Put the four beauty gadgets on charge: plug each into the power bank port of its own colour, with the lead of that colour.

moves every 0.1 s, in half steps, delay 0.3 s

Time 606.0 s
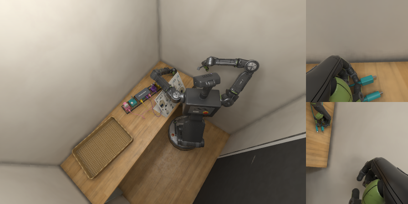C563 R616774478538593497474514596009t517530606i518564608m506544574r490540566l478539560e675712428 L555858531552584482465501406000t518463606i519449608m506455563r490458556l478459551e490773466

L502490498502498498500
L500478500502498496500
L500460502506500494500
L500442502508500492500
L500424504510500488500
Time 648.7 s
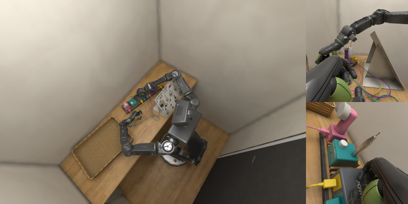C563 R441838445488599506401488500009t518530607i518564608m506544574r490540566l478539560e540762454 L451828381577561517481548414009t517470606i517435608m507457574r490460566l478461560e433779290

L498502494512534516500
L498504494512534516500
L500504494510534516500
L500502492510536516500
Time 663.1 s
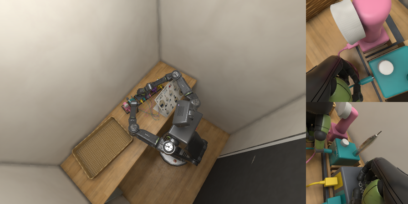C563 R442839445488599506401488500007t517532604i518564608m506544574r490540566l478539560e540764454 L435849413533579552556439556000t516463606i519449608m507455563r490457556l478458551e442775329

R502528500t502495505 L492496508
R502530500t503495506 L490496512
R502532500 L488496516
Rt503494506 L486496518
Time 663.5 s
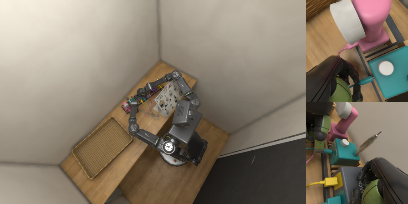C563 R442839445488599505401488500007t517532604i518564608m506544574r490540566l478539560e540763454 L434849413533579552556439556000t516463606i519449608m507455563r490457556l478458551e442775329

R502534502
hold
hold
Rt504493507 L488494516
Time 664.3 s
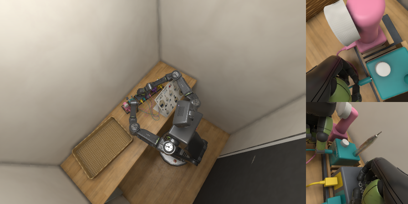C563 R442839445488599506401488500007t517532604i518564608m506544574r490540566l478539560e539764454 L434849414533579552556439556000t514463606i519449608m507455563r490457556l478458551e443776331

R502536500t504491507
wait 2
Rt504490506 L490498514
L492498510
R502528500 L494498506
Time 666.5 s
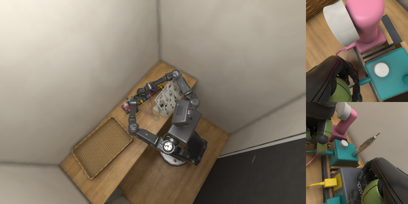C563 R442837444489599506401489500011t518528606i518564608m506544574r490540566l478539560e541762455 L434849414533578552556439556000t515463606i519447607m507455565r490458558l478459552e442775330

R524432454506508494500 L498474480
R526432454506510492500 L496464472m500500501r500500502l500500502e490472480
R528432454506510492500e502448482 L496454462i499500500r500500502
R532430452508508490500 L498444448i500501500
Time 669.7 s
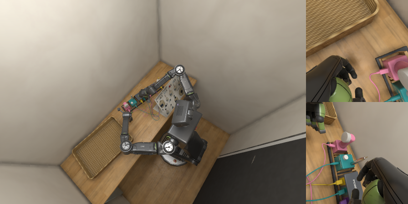C563 R456808424502598517401500514009t517529606i518564608m506544574r490540566l478539560e544738448 L420834386531568567554429546011t517472606i518435608m506457574r490460566l478461559e433766292

R482546534496492506500 L504518530
R482546534496494506500 L506512520i499498501
R482544534496494506500 L504506512
R482542534498492506500
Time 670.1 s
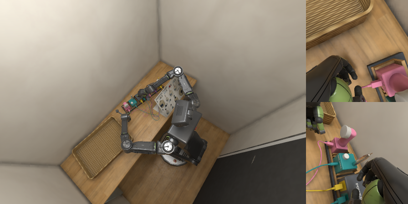C563 R449820432495599511401494509009t517529606i518564608m506544574r490540566l478539560e543749452 L414844393530561573552425541006t518469605i518438607m506456574r490460566l479461559e433774296

R484542532498492506500 L502498500
R486536526498494504500
R490528522498496504500e488518498
R494518514498498502500
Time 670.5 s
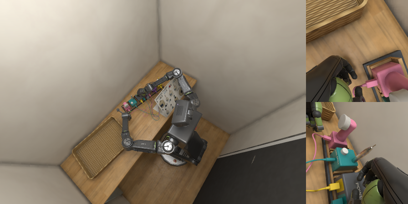C563 R445830440491599508400491503009t517529606i518564608m506544574r490540566l478539560e542757454 L414846396530562573553426541009t517470607i518436608m506456575r490460566l479461559e433776300

R496510508
hold
hold
hold
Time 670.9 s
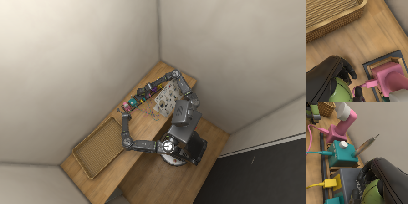C563 R442837445489599506401489500009t517529606i518564608m506544574r490540566l478539560e540761454 L414846396530562573553426541009t517470607i518436608m506456575r490460566l479461559e433776300

hold
R502500498 L504500502
R502502498 L506502506
R504504498 L508506514
R504506498 L508508516
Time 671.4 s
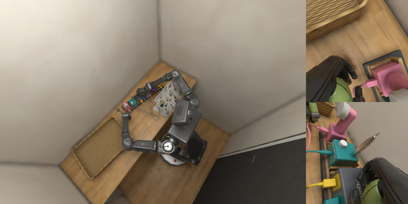C563 R441838445489599506401489500009t517529606i518564608m506544574r490540566l478539560e540762454 L414846396530562573553426541009t517470607i518436608m506456575r490460566l479461559e433776300

L508508514
R502504500 L506504510
R502504500t500500501
R502504498t500500502
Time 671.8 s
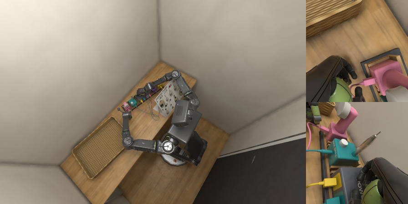C563 R442839445489599506401489500009t517529606i518564608m506544574r490540566l478539560e540762454 L415847399530562573553426541009t517470607i518436608m506456575r490460566l479461559e433777303

hold
hold
Lt500495500i501505500
hold
Rt500499502 Li501505500
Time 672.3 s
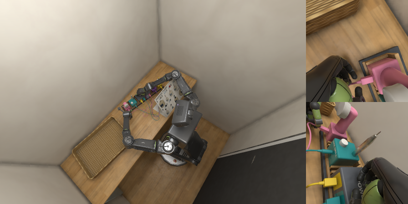C563 R442839445489599506401489500008t517530606i518564608m506544574r490540566l478539560e540762454 L416848400530562573553426541009t517470607i518436608m506456575r490460566l479461559e434777304

Lt500498500i500505500
Li500505500
Lt500498500i500505500
Rt501499502 Lt500497500i501505500
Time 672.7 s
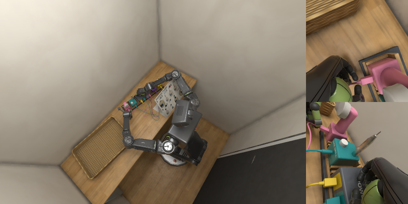C563 R442839445489599506401489500008t517530606i518564608m506544574r490540566l478539560e540762454 L416848400530562573553426541002t518466607i519442608m506456575r490460566l479461559e434777304

Lt500497500i501505499
Lt500501499i500501499
Lt501496497i501505497m500500499r500500498l500500499
Lm500500497r500500497l500500498
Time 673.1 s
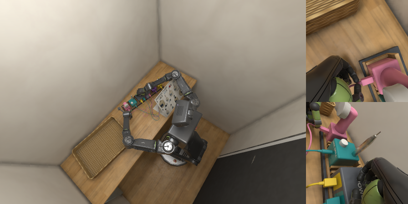C563 R442839445489599506401489500008t517530606i518564608m506544574r490540566l478539560e540762454 L416848400530562573553426541000t517464607i519447609m506457575r490460566l479461559e434777304

Li501505497
Lt501495498i501506497m500500497r500500498l500500498
Lt501494497m500500497r500499498
Lt501493497i501507496r500499498l500500498
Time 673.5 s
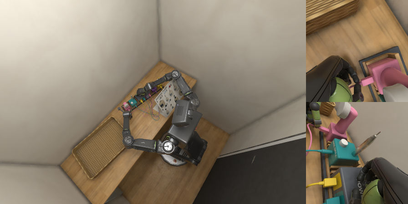C563 R442839445489599506401489500008t517530606i518564608m506544574r490540566l478539560e540762454 L416848400530562573553426541000t518464606i519448608m506456573r490460564l479461558e434777304

Rt501498502
Lt501492496i501508495m500500498r500500498l500499499
Lt501491495i501509494l500499499
hold
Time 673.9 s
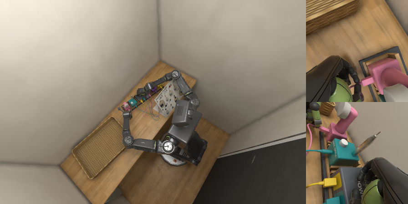C563 R442839445489599506401489500008t517530606i518564608m506544574r490540566l478539560e540762454 L416848400530562573553426541000t518464607i520448609m506456569r490459562l479460556e434777304

Lt500490494i500510493m500500499r500499499l501500499
hold
Lt501488493i500511493m500499498r500499498l500500499
L502500498t501491495i500509494m500500499r500500499
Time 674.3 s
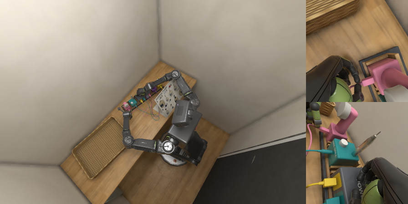C563 R442839445489599506401489500009t518530606i518564608m506544574r490540566l478539560e540762454 L416848400530562573552426541000t518464607i521448608m506456568r490459560l478459555e434777304

Lt500497498i500503498
Lt500501500i500499500m500501501r500500501l500500501
Lt500503500i500496500m500500501r500500501
Lt500506501i500494501
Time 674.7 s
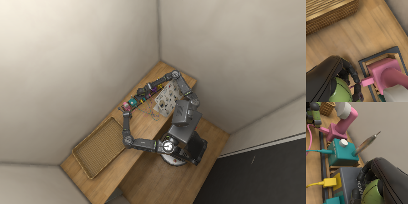C563 R442839445489599506401489500009t518530606i518564608m506544574r490540566l478539560e540762454 L416848400530562573553426541000t517464607i521448608m506456566r490458559l478460553e434777304

Rt500498502 Lt500505500i499491500m500500504r500501503l501501502
Lt500502500m500500505r500501504l501502503
Lt500499499i498496499m500500505r500501504
Lm500500503l500500502
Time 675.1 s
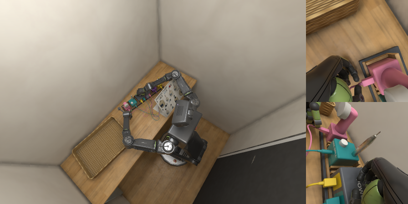C563 R442839445489599506401489500009t518530606i518564608m506544574r490540566l478539560e540762454 L416848400530562573553426541003t517468607i520443608m506456567r490458560l478460554e434777304

Li499500500m500500502r500500502l500500502
L502498500
L504500502m500500501
L506504504
hold
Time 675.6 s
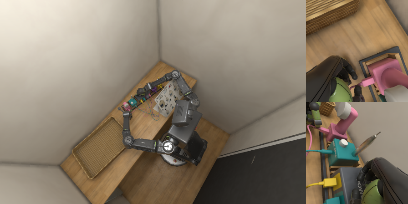C563 R442839445489599506401489500009t517530606i518564608m506544574r490540566l478539560e540762454 L416848400530562573553426541006t517468606i518438607m506457573r490460565l479461558e434777304

hold
L502498500
hold
hold
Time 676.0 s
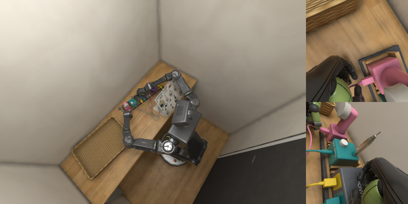C563 R442839445489599506401489500009t517530606i518564608m506544574r490540566l478539560e540762454 L417849401530562573553426541005t517468606i518438608m506457574r491459566l479461559e434778305

hold
Lt500495500i500505500
hold
Li500505500
Li500505500
Lt500503500i500505500
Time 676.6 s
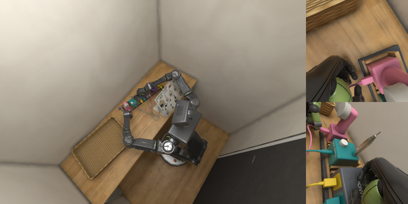C563 R442839445489599506401489500009t517530606i518564608m506544574r490540566l478539560e540762454 L417849401530562573553426541004t517467606i518439608m506457574r491459566l479461559e434778305

Li501505500
Lt501499499i501503498
Rt501499501 Lt501491496i501507495m500500498r500500498l500499499
Lt502485493i502511492m500500497r500500497l501500497
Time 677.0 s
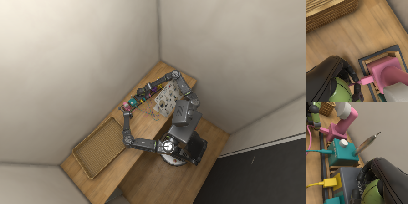C563 R442839445489599506401489500009t517530606i518564608m506544574r490540566l478539560e540762454 L417849401530562573553426541000t517464606i519445608m506457574r491459566l479461559e434778305

Lt502485492i503512492m500500497l501499497
Li503512492m500500497r499500497
Li503513492m500500497r499500497l500500498
Rt501498502 Lt502488493i503511493m500500497l500500498
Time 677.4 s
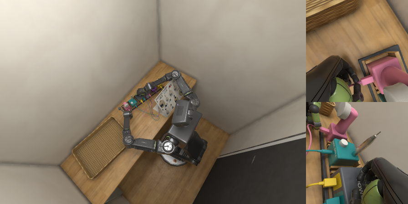C563 R442839445489599506401489500009t517530606i518564608m506544574r490540566l478539560e540762454 L417849401530562573553426541000t517463605i519448607m506457572r491459564l479461558e434778305

Lt501492496i501507496m500500497r500499497l500500498
Lt501494497i501506497m500500497l500499498
Lm500500497r500499497l500499498
Lm500500497l500499498
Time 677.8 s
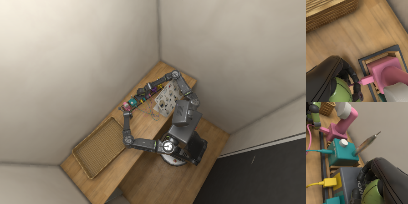C563 R442839445489599506401489500009t517530606i518564608m506544574r490540566l478539560e540762454 L417849401530562573553426541000t517462606i519448607m507457568r490460560l479460555e434778305

Lm500499498r500499498
hold
hold
hold
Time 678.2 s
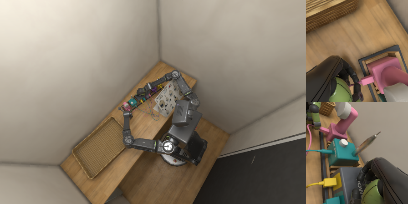C563 R442839445489599506401489500009t518530606i518564608m506544574r490540566l478539560e540762454 L417849401530562573553426541000t517463606i519448608m507456564r490459557l478459552e434778305

L500498500
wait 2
R504514500 L502496504t502491495i502508495m500499499r500499499l500499500
R504520500 L504496506t501489495i502510494
R504524500 L500496510t502488494i503511493
R504528500 L496498512t502487493i503512492
Rt501497504 L494498516t503486492i503513491
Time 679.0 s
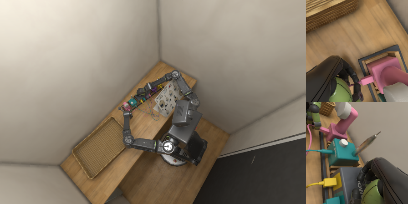C563 R442839445488599506401488500008t518530606i518564608m506544574r490540566l478539560e540762454 L417849401530562573553426541000t517463606i519448607m507455563r490457556l478458551e434778305

Rt501496505 L492496518
R502526502 L492496518
Lt503486493
hold
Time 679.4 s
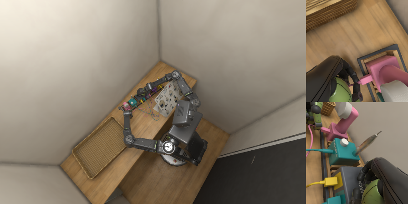C563 R442839445488599506401488500007t517531604i518564608m506544574r490540566l478539560e539763454 L417849402530562573552426542000t516462605i519448607m507455562r490457556l478458551e434778307

R502526502500498500500t502495506
Rt503495506
hold
Rt503494506 L494496514
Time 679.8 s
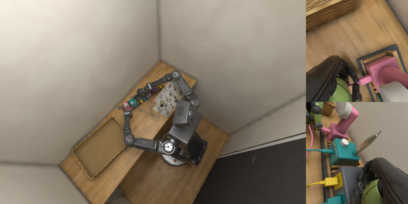C563 R442839445488599506401488500007t516531604i518564608m506544574r490540566l478539560e539763454 L417849402530562573552426542000t515462605i519447607m507455562r490457556l478458551e434778308

L496496512
R502526502 L496496508
R502522502t503493506 L498498506
R502514500 L500498502
R502504500 L504498498
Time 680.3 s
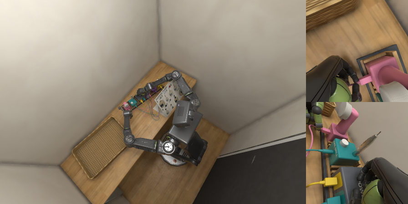C563 R442839445488599506401488500008t517531605i518564608m506544574r490540566l478539560e539763454 L417849402530562573552426542000t515462605i519447607m507455562r490457556l478458551e434778308

R502498498 L506498494
R504498498
L506496496
Rt501496501 Lt503490495i502510494l500500499
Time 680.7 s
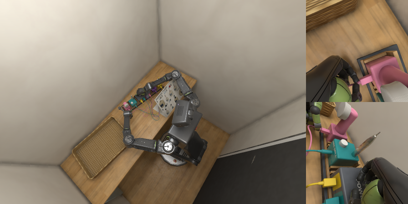C563 R441838445489599506401489500009t519529608i518564608m506544574r490540566l478539560e540763454 L417849402530561573552426541000t515462605i519448607m507455562r490457556l478458551e434778306

Rt500497501 Lt502495498i501507497
R504502498t500498500
Rt499499500 Lt503494497l501500500
L504498498t503492496i502508495
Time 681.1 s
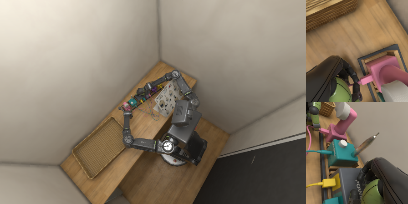C563 R441838445488599506401488500011t519527609i518564608m506544574r490540566l478539560e540762455 L417849401530562573552426541000t516462606i519448608m507455562r490457556l478458551e434778305

Rt499500499 L506498496t502493497i501507496
Rt499500499 Lt502492496i501508495
Rt498501499
Lt502491495i502509494
Lt502489494i502511493
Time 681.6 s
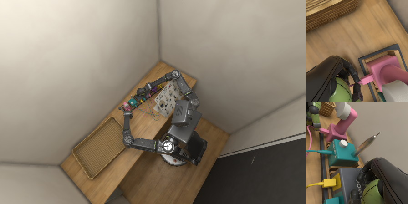C563 R442838445488599506401488500011t519528608i518564608m506544574r490540566l478539560e540762454 L418849401530562573552426541000t517462606i520448608m507455562r490457555l478458550e434777305

Rt500501499 Lt502488493i502512492
R504494496 Lt502490495i502509494m500501501r500500501l500500501
R504488492500502500500 L500498500t501501499i500498498m500501505r500501502l501502502
R508478486502504498500 Lt500512501i498484500m500501508r500502506l501502504
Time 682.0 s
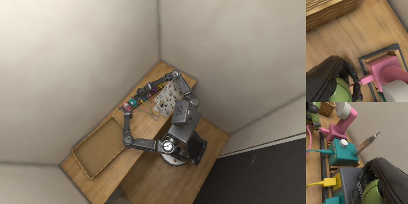C563 R442838445488599506401488500010t517529607i518564608m506544574r490540566l478539560e540762455 L418849401530562573553426541000t517462606i520448608m507455562r490457555l478458550e434777305

R512468478502504498500e502474496 Lt500516501i498480500m499501509r500502509l500502505
R518456472504506496500 L500496496t500515502i498484501m499500507l500501504
R522446464504508494500 L500492492t500507500i499493500m500500504r500501504
R524438458504510494500 L500484486l500500502
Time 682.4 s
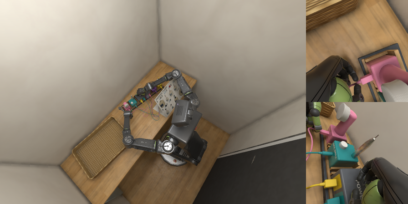C563 R443835444489599507401489501009t517530606i518564608m506544574r490540566l478539560e541761455 L418849401530562573553426541007t517469607i518438607m507456569r490459560l479460554e434777305

R526434456506510494500 L498476478
R528432456508510492500e502448484 L498466468l500500502
R530430454508508492500e502444480 L502456458
R534428452508508490500e502444476 L510442450
